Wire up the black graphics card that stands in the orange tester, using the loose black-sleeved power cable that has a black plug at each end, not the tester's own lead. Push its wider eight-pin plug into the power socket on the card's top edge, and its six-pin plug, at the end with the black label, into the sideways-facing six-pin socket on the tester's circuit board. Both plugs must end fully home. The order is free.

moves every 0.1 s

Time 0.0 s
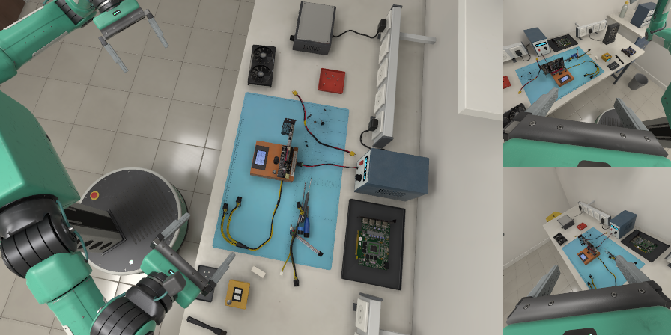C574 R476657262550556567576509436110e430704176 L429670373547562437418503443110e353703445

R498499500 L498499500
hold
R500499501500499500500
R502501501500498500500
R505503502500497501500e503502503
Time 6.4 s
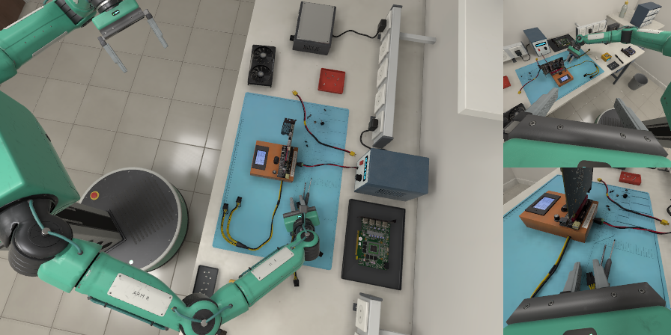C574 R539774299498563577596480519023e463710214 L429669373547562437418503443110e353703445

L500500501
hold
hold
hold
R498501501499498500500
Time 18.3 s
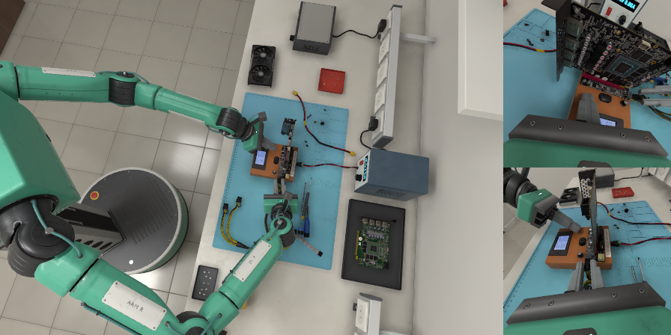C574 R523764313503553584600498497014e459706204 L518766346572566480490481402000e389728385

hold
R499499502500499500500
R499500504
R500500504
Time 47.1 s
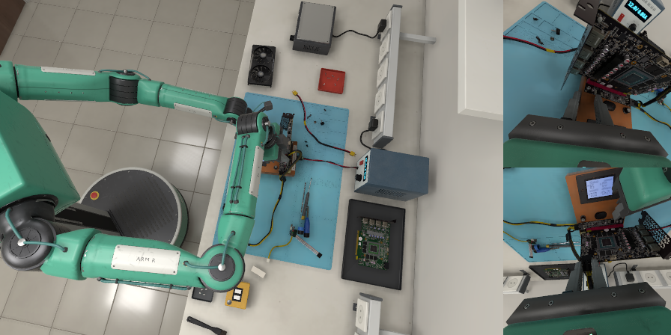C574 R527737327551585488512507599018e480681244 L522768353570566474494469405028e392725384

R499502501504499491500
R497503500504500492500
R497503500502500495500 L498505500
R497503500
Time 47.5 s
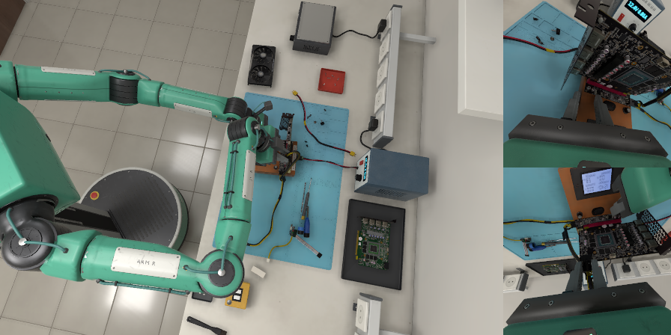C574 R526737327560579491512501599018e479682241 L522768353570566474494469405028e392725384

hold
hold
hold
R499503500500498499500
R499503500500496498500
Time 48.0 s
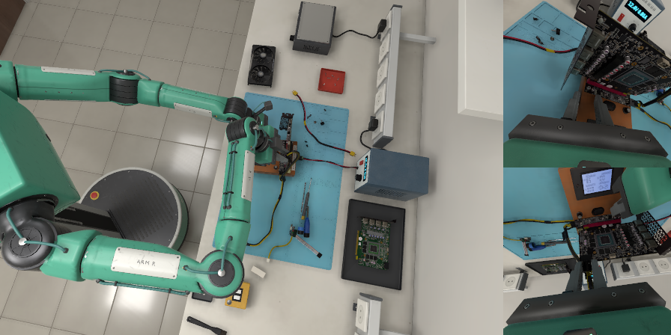C574 R526737327561579492511501599018e479683241 L522768353570566474494469405028e392725384

R500503500500499498500
R500503500500503499500
R500502501500505499500
R500502501500504499500
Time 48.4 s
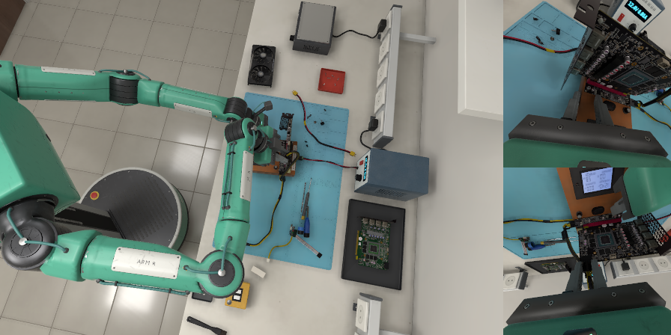C574 R526738327563577491513501599018e479683241 L522768353570566474494469405028e392725384

R499501501500501499500
R499501500500498500500
hold
hold
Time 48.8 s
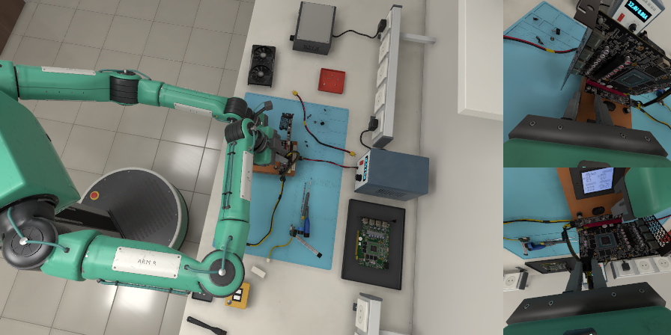C574 R526738326563577491512501599018e479683241 L522768353570566474494469405028e392725385

hold
R499502501
R500505501500500500500
R500506501500500501500
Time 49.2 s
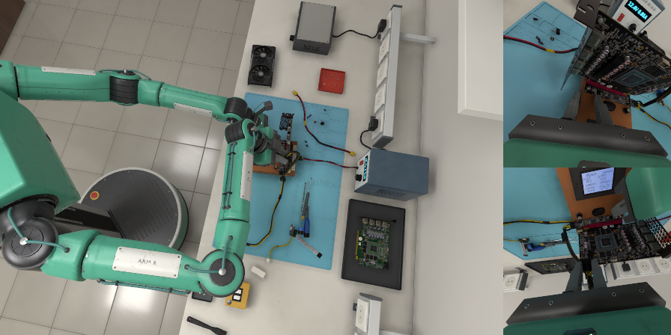C574 R526739326563577491513501599018e479684241 L522768353570566474494469405028e392725385

R499507500
R499509500
R499511500
hold
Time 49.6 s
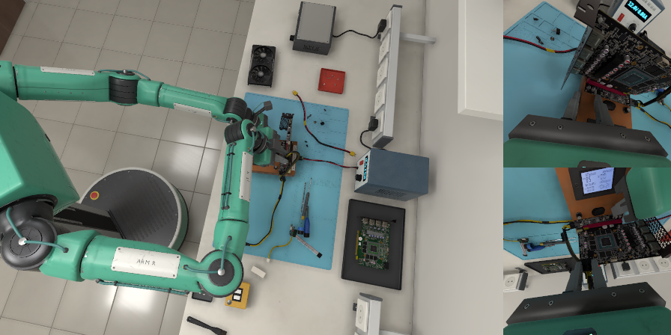C574 R526739326564576492513500599018e479684241 L522768353570566474494469405028e392725384

R500512500
hold
hold
R500506500500499503500
R499502500e501495502
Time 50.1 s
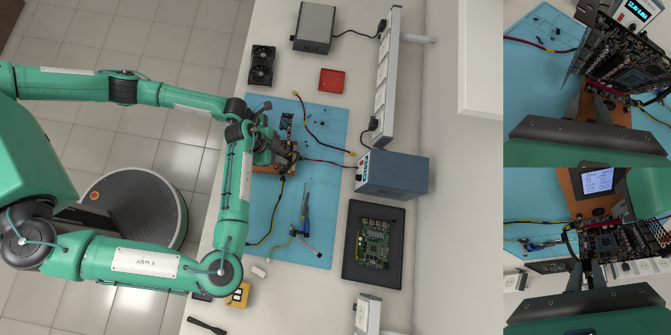C574 R526739326563577492512500599018e479685241 L522768353570566474494469405028e392725384

R499499500500500503500e501494502
R499496501e500499501
Re500500501
hold
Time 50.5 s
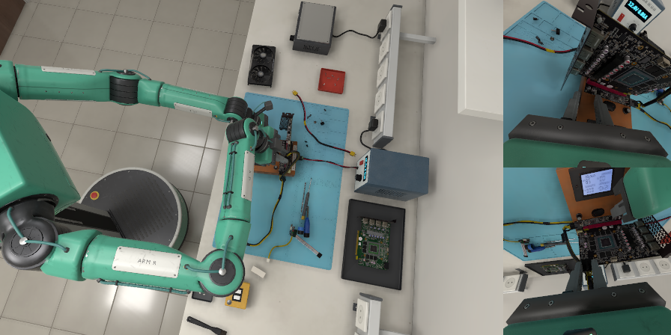C574 R526739327562578492513501599018e479683241 L522768353570566474494469405028e392724384

hold
hold
R499498500500500501514
hold
hold
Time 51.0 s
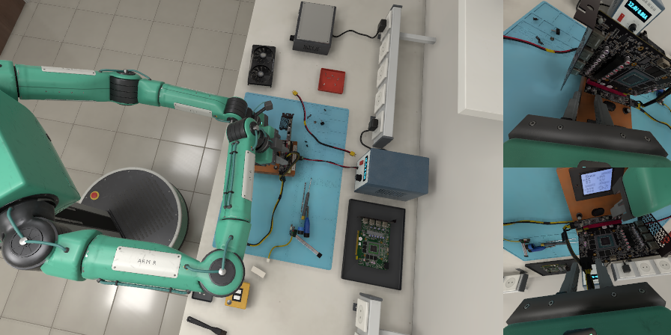C574 R526738327561579491513501599032e479683241 L522768353570566474494469405028e392725384

R499500500
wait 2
R498498500 L497503500
R496495500 L497499500
R492489501 L494493503
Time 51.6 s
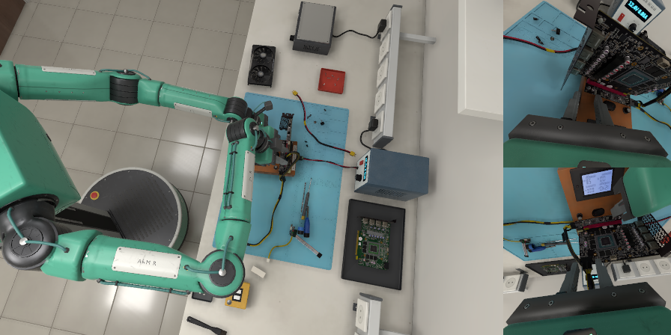C574 R526738327561579492513501599032e479683241 L522768353570566474494469405028e392725385

R488483502 L488486507
R483476502500500499500 L482481512
R479471503 L480480514
R478470503 L481481514
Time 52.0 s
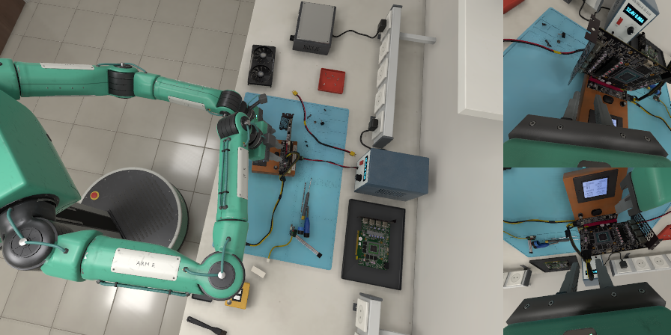C574 R520729327561578492512501599032e479680240 L516761357570567475495470405028e387727394

R481474502e501489502 L483483512
R485480502e501491503 L487487509
R489485501e501492505 L491491506
R493491501e501496504 L494495503
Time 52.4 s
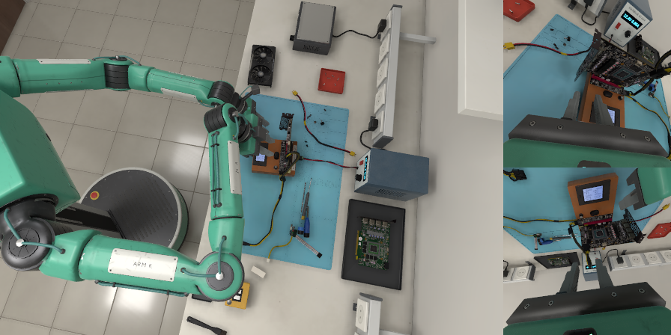C574 R514721328561579492512501599032e479675241 L511756361570567475495470405028e383728400

Re500500502 L497497502e500501499
hold
hold
hold
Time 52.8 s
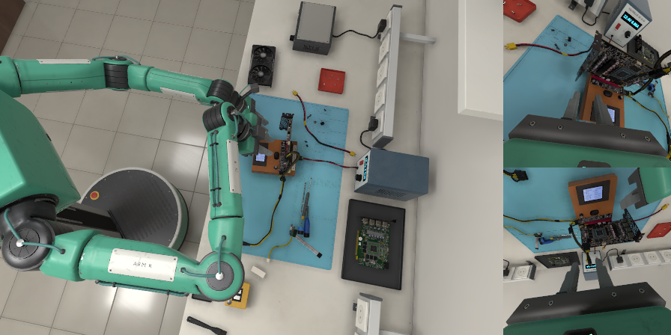C574 R513719328561579492512501599032e479675241 L510755362570567475495470405028e383729400

hold
R497504488504506503490
R495509474509511506500
R495511467511514507500
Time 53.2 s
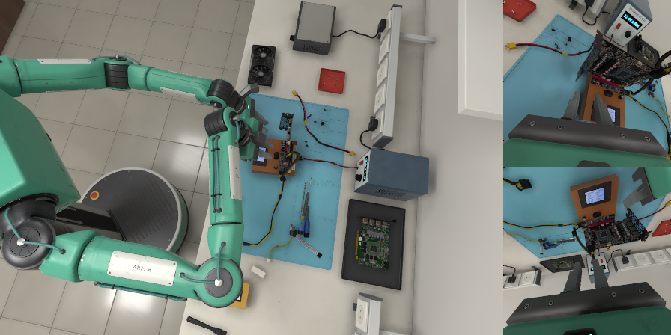C574 R512721323557582492521495598022e478677236 L510755362570567474495469405028e383729400

R495510468511514507500
R495510471511514507500
R495511471511514507500 L498499501499500500500
R495511470511514507500e487503467
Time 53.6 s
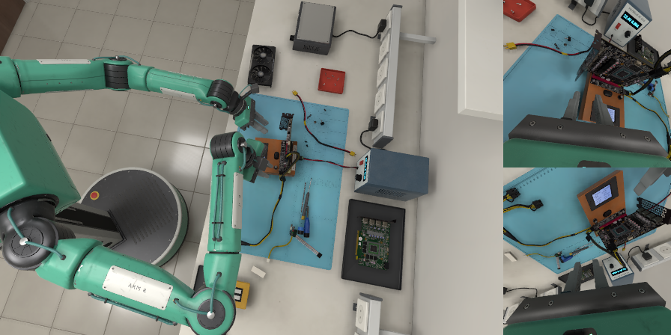C574 R511726310547588495541483589022e474680221 L510755362570567474495469405028e382729400

R495511469511514507500e486500468
R495510470511514507500
R495510471511514507500
R495510471511514507500
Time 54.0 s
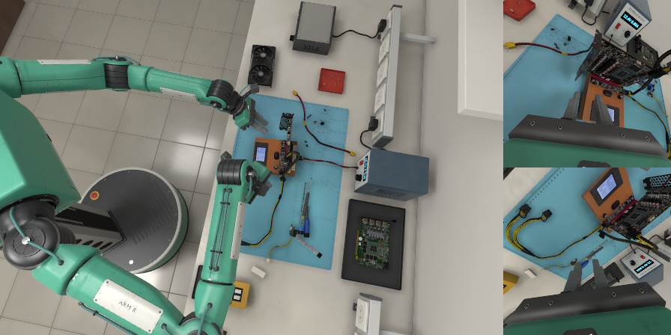C574 R509731297538593501561474575022e467680207 L510755362569567474495469405028e382729400

R495512471511514507500
R497512471511514507500
R498512471511514507500
R499513472511514507500
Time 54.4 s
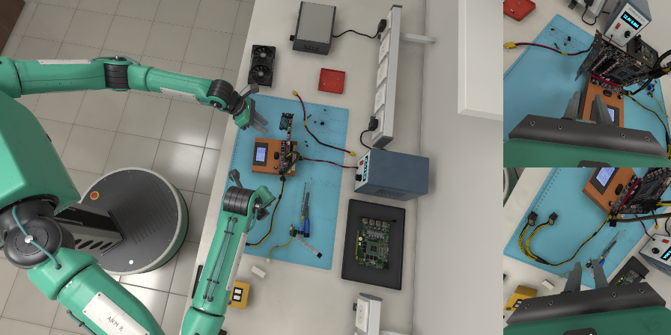C574 R508736286530595509576471558022e458680193 L510755362569567474495469405028e382729400

R500514473511513506500
R501515473511513506500
R501515473511514507500
R501515473511514507500
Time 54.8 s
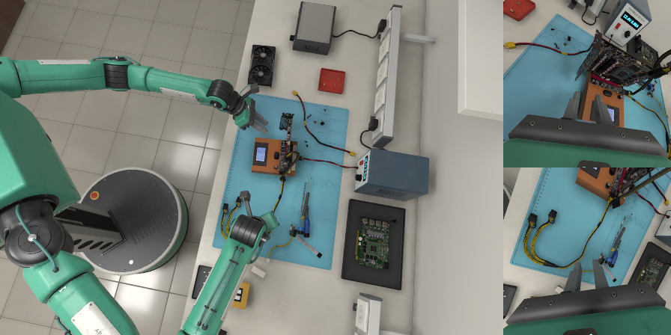C574 R509743273523595520590471534022e449677183 L510755362569567474495469405028e382729400

R501514473511514507500
R501514474511514507500
R502515474511514507500
R501515475511513507500
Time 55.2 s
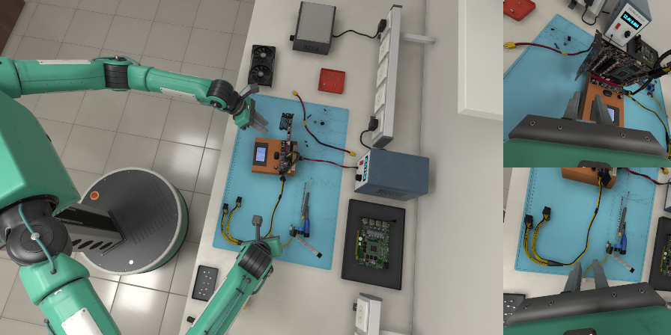C574 R510749262519593530596476512022e441674177 L510755362569567474495469405028e382729400

R501515475510513507500
R501518476510514507500
R501520479511514506500
R500523482511514506500
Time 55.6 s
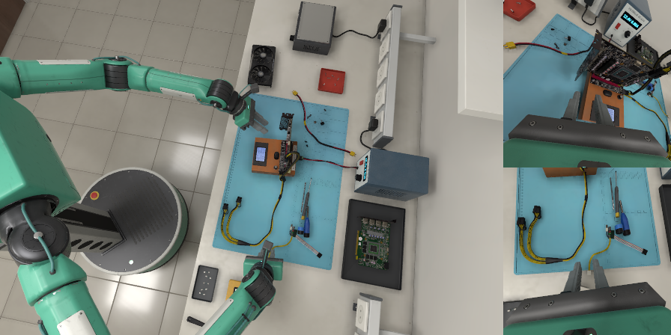C574 R511758251517589543598487486022e436672173 L510755362569567474495469405028e382729400

R500525485511514506500
R499522489508511506500
R499515493506508504500
R499509497504505502500
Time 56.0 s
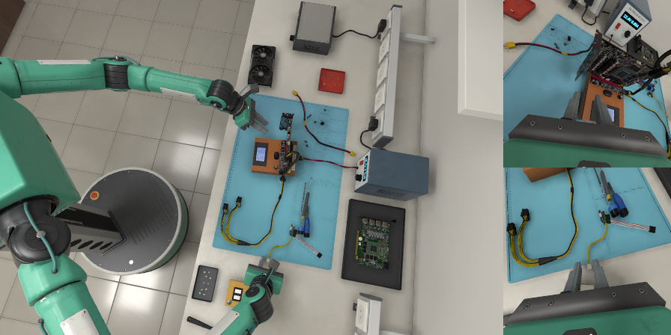C574 R511767246518585550595497470022e436672173 L510755362569567474495469405028e382729400

R498505498502503501500
R498502500501501501500
hold
R499499500500500500500
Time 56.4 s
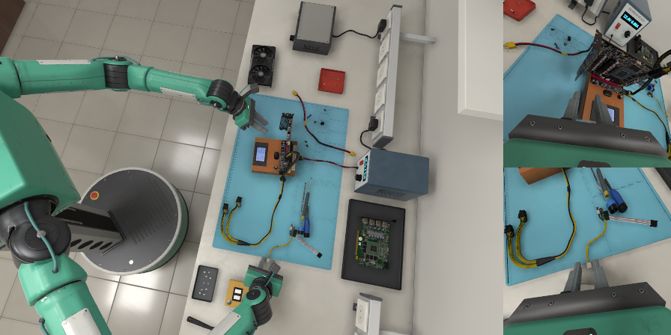C574 R511769245518583552594500467022e437673174 L510755362569567474495469405028e382729400

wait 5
R498498501
hold
hold
hold
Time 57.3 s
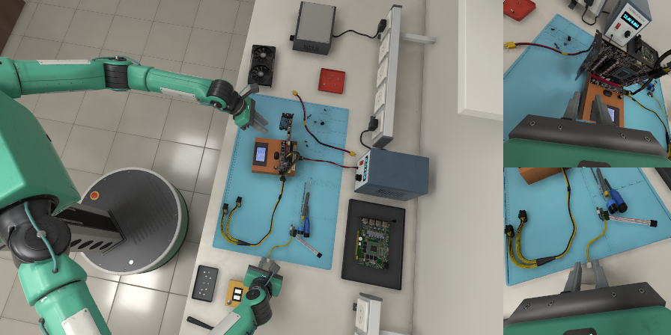C574 R511769245519583552594500466022e437672174 L510755362569567474495469405028e382729400

R500505504500497500500
R501511507501495500500
R502512506
R500510503500499499500
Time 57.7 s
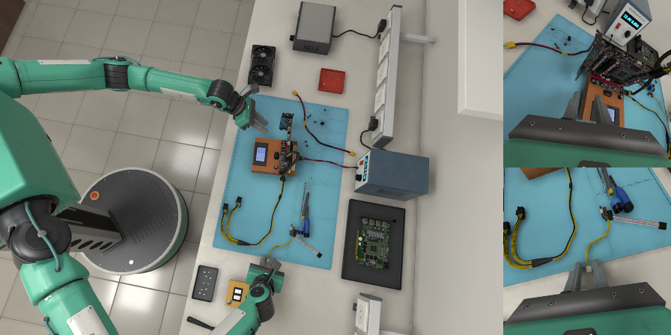C574 R512774247516583554596500471022e439675176 L510755362569567474495469405028e382729400

R499506501
R498504501
R499501500500500500500
hold
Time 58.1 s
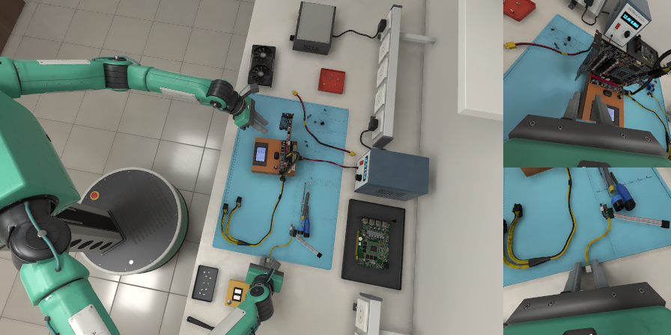C574 R512775247516583554596500471022e440676176 L510755362570567474495469405028e382729400

hold
R499499500500500500497
hold
hold
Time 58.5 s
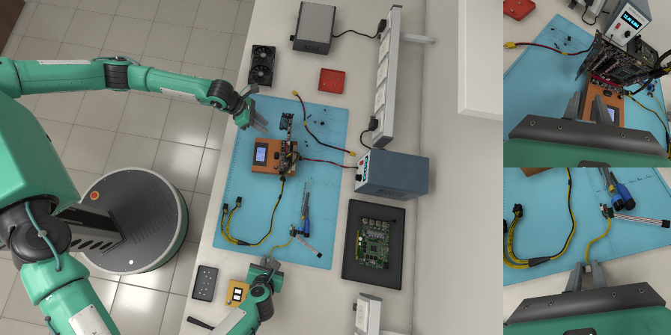C574 R512775247516583554596500471019e440676176 L510755362569567474495469405028e382729400

R499498501499500500497
hold
R499498501500500500497
R499497499
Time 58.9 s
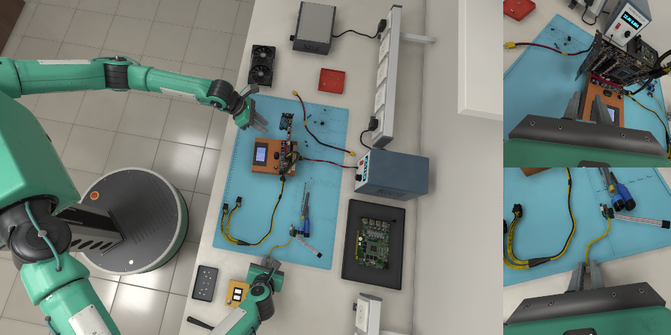C574 R512775247516583554596500471013e440676176 L510755362569567474495469405028e382729400

R501496498500502499497
R507495494500506499500
R512496491500508500497
R517498487500509500500
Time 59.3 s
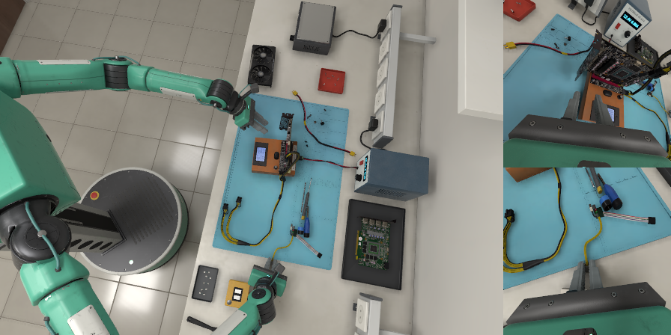C574 R516774244521583552593500463009e440675176 L510755362569567474495469405028e382729400

R519499486500509500500
R516500488500509500500
R511500492500507500500
R506501495500504499500
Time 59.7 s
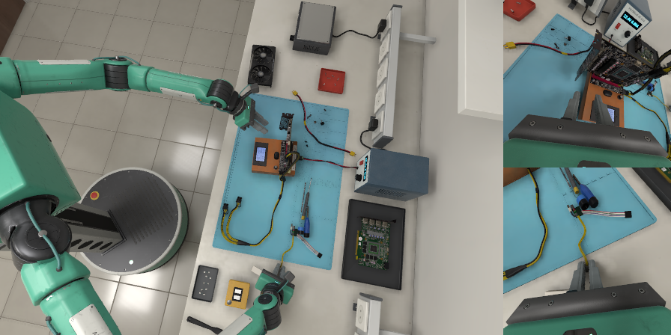C574 R523775239526583550588500453009e441676177 L510755362569567474495469405028e382729400

R502501498
hold
R499499500
hold
hold
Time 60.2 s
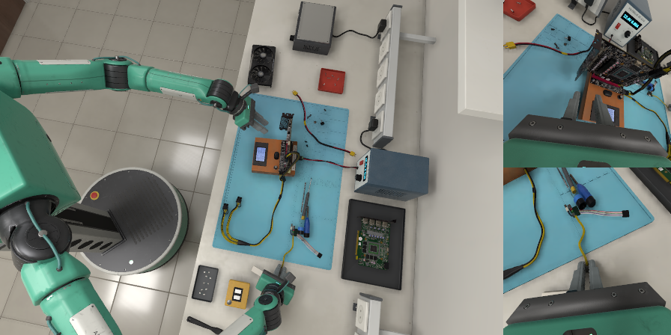C574 R523775239527583550588500452009e441676177 L510755362569567474495469405028e382729400

hold
hold
hold
hold
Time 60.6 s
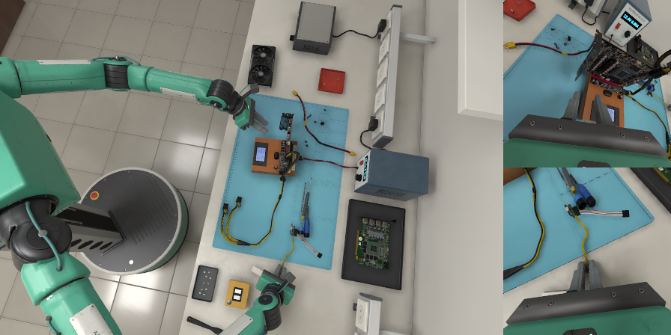C574 R523775239527583550588500452009e441676177 L510755362569567474495469405028e382729400

R499498500500500500517
hold
hold
hold
hold
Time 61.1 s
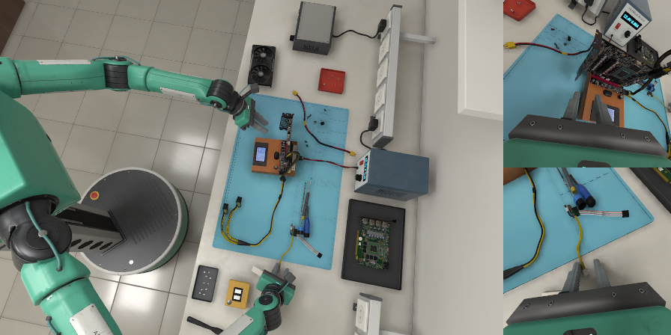C574 R523775239527583550588500452026e441676177 L510755362569567474495469405028e382729400

R498496499
R497492498
R496484495
R494477493
